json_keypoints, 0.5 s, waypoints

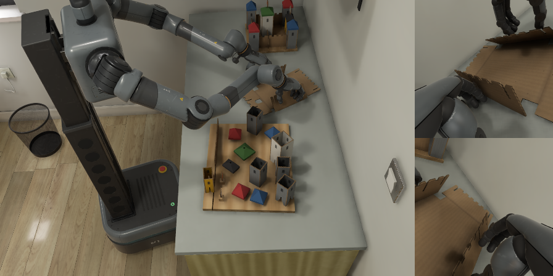R 729 -153 49, 0 0 -100, 98 19 0, 46, tips 16 15 123, 26 77 125, 6 78 124, -15 79 121. L 683 54 16, 0 -1 -100, -95 33 -1, 76, tips 17 0 123, 28 -92 125, 6 -93 125, -17 -94 121. Base. Camera 155 -1202 1232, 13 63 -77, 95 -29 -8
{"right": {"points": [728.7, -153.4, 168.7, 696.4, -159.3, 48.6, 761.3, -146.9, 48.7], "thumb": [16.5, 15.2, 123.5], "index": [26.3, 77.3, 125.2], "middle": [5.6, 78.0, 124.2], "ring": [-15.4, 78.7, 121.2]}, "left": {"points": [682.9, 55.2, 136.0, 638.2, 70.0, 15.7, 728.8, 38.7, 16.4], "thumb": [17.1, -0.5, 123.4], "index": [27.7, -92.4, 124.8], "middle": [5.6, -93.4, 124.7], "ring": [-16.8, -93.6, 121.0]}, "base": [0.0, 0.0, 0.000]}

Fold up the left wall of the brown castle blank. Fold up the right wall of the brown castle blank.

{"right": {"points": [733.3, -171.7, 136.6, 700.2, -177.7, 16.7, 765.5, -165.3, 16.5], "thumb": [16.6, 14.9, 123.5], "index": [26.4, 77.6, 124.9], "middle": [5.6, 77.8, 124.4], "ring": [-15.8, 78.5, 121.2]}, "left": {"points": [683.5, 55.1, 134.8, 637.8, 70.1, 14.7, 729.2, 38.5, 14.9], "thumb": [17.2, -0.4, 123.4], "index": [28.0, -93.4, 125.0], "middle": [5.6, -93.5, 125.0], "ring": [-17.1, -93.5, 121.1]}}
